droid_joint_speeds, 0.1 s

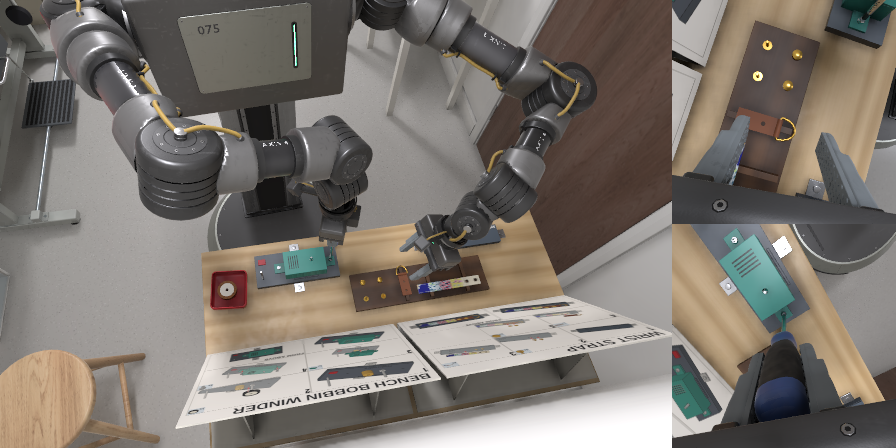R joints 101 -17 -106 95 -70 8 135, 391 100 172, 0 0 -100, -92 40 0, 29. L joints 67 55 -82 108 -64 0 -130, 461 266 93, 2 -42 -91, -100 -3 0, 60. Torso joints 771. Base. Camera 753 -26 1002, -41 15 -90, 24 97 5

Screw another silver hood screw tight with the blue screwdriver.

[0.10, -0.01, -0.10, 0.02, 0.17, 0.12, -1.34, 0.99, 0.00, 0.00, 0.00, -0.02, 0.00, 0.01, -0.01, 0.46, 0.001, 0.000, 0.000, 0.00]
